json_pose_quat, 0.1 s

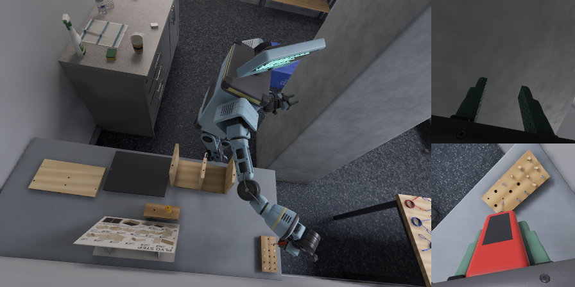R 403 -715 998, -2 0 -100, -39 -92 1, 42. L 398 179 1077, 82 57 1, -57 82 1, 44. Base. Camera -86 -877 2058, 3 50 -87, 97 20 15
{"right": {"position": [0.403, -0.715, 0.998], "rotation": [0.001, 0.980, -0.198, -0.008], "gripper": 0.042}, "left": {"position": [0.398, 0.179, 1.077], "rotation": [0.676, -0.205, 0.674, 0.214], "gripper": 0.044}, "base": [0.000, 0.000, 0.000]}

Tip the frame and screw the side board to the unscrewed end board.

{"right": {"position": [0.403, -0.715, 0.999], "gripper": 0.032}}
